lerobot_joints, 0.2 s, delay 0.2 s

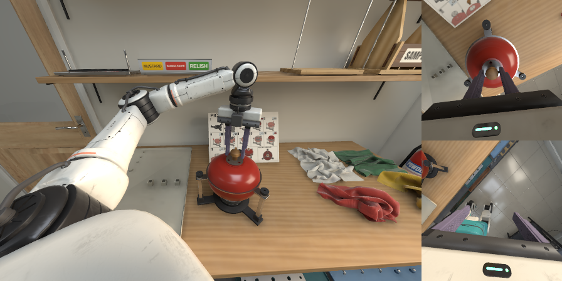R joints 153 36 -112 100 -39 100 -121, 336 -161 1258, 0 0 -100, 0 -100 0, 128. L joints 106 58 -87 94 100 -106 68, 465 334 1094, 0 0 -100, 50 -86 0, 44. Torso joints 393. Base. Head 50 30. Camera 128 69 1387, 56 66 -50, 77 -64 0
{"right_j1.pos": 152.7, "right_j2.pos": 35.7, "right_j3.pos": -111.5, "right_j4.pos": 100.3, "right_j5.pos": -38.8, "right_j6.pos": 100.4, "right_j7.pos": -120.5, "right_grip.pos": 100, "left_j1.pos": 105.9, "left_j2.pos": 57.7, "left_j3.pos": -87.0, "left_j4.pos": 93.5, "left_j5.pos": 99.7, "left_j6.pos": -105.9, "left_j7.pos": 67.6, "left_grip.pos": 35, "t1.pos": 392.7, "forward.pos": 0.0, "left.pos": 0.0, "turn_left.pos": 0.0, "pan.pos": 50.0, "tilt.pos": 29.9}

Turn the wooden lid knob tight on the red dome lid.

{"right_j1.pos": 152.7, "right_j2.pos": 35.7, "right_j3.pos": -111.5, "right_j4.pos": 100.4, "right_j5.pos": -38.9, "right_j6.pos": 100.3, "right_j7.pos": -120.5, "right_grip.pos": 100, "left_j1.pos": 107.6, "left_j2.pos": 57.8, "left_j3.pos": -89.6, "left_j4.pos": 93.6, "left_j5.pos": 100.7, "left_j6.pos": -104.8, "left_j7.pos": 117.8, "left_grip.pos": 35, "t1.pos": 393.3, "forward.pos": -0.1, "left.pos": 0.0, "turn_left.pos": 0.0, "pan.pos": 50.0, "tilt.pos": 29.9}
